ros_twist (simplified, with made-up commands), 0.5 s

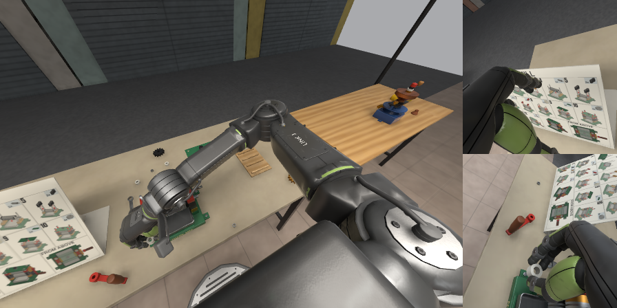R 304 110 944, -1 2 -100, 20 98 2, 12, tips 14 31 125, 25 58 126, 6 59 125, -10 42 58, -21 41 53. L 413 336 1153, 0 0 -100, -83 -56 -1, 96, tips 15 10 123, 24 -103 125, 6 -104 125, -10 -40 66, -21 -40 59. Base. Head -28 47. Camera 93 -35 1421, 60 -32 -73, -47 -88 0

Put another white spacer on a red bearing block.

right_twist: {linear: {x: 0.100, y: -0.174, z: 0.086}, angular: {x: 0.01, y: 0.02, z: -0.99}}
right_gripper: {position: 0.000}
right_thumb: {thumb_x: 0.000, thumb_y: 0.002, thumb_z: -0.002}
right_index: {index_x: -0.001, index_y: -0.002, index_z: 0.000}
right_middle: {middle_x: 0.000, middle_y: -0.002, middle_z: -0.002}
right_ring: {ring_x: -0.002, ring_y: 0.001, ring_z: -0.002}
right_little: {little_x: -0.001, little_y: 0.002, little_z: -0.005}
left_twist: {linear: {x: 0.000, y: 0.000, z: 0.000}, angular: {x: 0.00, y: 0.00, z: 0.00}}
left_gripper: {position: 0.096}
left_thumb: {thumb_x: 0.000, thumb_y: 0.000, thumb_z: 0.000}
left_index: {index_x: 0.000, index_y: 0.000, index_z: 0.000}
left_middle: {middle_x: 0.000, middle_y: 0.000, middle_z: 0.000}
left_ring: {ring_x: 0.000, ring_y: 0.000, ring_z: 0.000}
left_little: {little_x: 0.000, little_y: 0.000, little_z: 0.000}
cmd_vel: {linear: {x: 0.000, y: 0.000}, angular: {z: 0.000}}
head: {pan: 0.00, tilt: 0.00}
